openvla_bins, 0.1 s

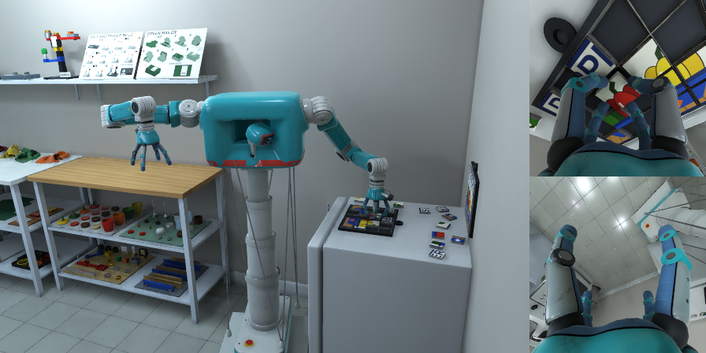R -431 -53 1569, 4 95 31, 99 0 -15, 126, tips 0 -73 123, 72 0 123, 0 72 123, -72 0 123. L 474 164 1766, 4 95 30, -37 30 -88, 40, tips 0 27 123, 27 0 123, 0 -26 122, -27 0 123. Base. Camera 756, -4 -95 -31

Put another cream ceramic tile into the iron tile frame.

128 128 128 128 128 128 255 128 128 128 128 128 128 128 128 128 128 128 128 128 128 128 128 128 128 51 128 129 128 130 127 129 128 126 129 126 127 129 128 128 128
